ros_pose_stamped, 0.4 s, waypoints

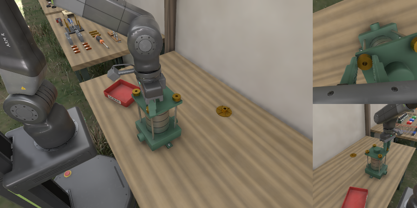R 373 -227 214, 0 0 -100, 23 97 0, 26. Camera 206 -574 604, 34 63 -70, 86 -51 -4
pose: {position: {x: 0.3731, y: -0.2269, z: 0.2142}, orientation: {x: -0.117, y: -0.993, z: -0.001, w: 0.002}}
gripper: {position: 0.0259}

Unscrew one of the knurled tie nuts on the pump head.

pose: {position: {x: 0.3730, y: -0.2270, z: 0.2144}, orientation: {x: 0.319, y: -0.948, z: 0.000, w: 0.002}}
gripper: {position: 0.0160}
